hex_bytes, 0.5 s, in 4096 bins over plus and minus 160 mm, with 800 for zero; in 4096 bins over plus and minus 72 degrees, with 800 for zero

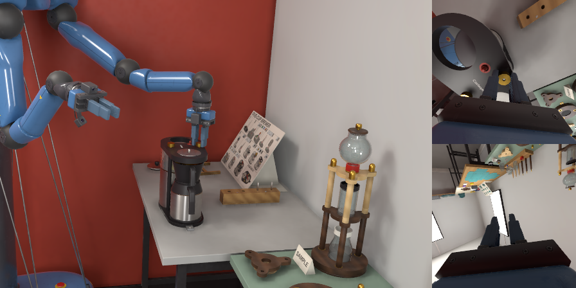R -263 312 1325, 78 21 -59, 60 0 80, 23. L -27 508 1773, 0 100 0, 90 0 -44, 26. Base. Camera 781, 2 28 96, 100 -7 0

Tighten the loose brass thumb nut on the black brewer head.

800800800800800800C107FD7FE8057FD807AA0CA4800800800
